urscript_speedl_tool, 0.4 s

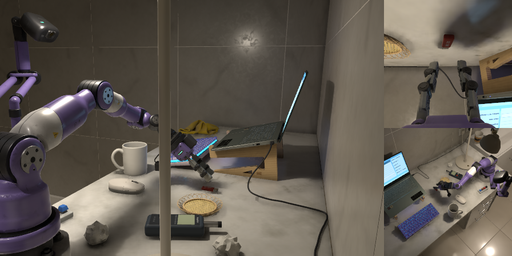R 49 306 821, 73 68 -13, 18 0 98, 30. Camera 356, 0 21 98, 100 -1 0

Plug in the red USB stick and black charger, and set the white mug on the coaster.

speedl(in_tool([0.044, 0.001, 0.036, 0.00, 0.00, 0.00]), a=5)
rq_move(162)
